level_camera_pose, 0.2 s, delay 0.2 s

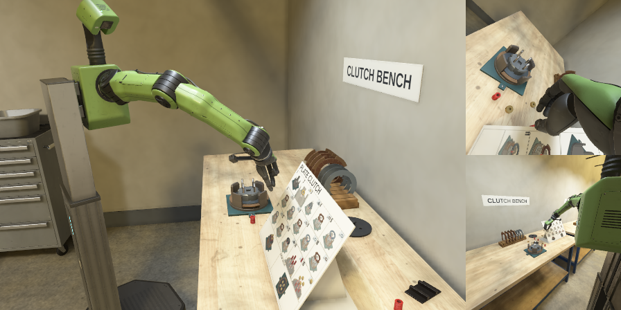R 105 460 1040, 27 96 0, 14 -4 99, 13, tips 15 33 124, 24 60 125, 6 60 125, -10 40 66. Base. Camera 646, -2 32 95, 100 5 0
R526615510527596500514496599013t500500500i500500500m500500500r500500500 B500500500

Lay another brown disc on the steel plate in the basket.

R527615511526596500514496599013i500500501 B552503570
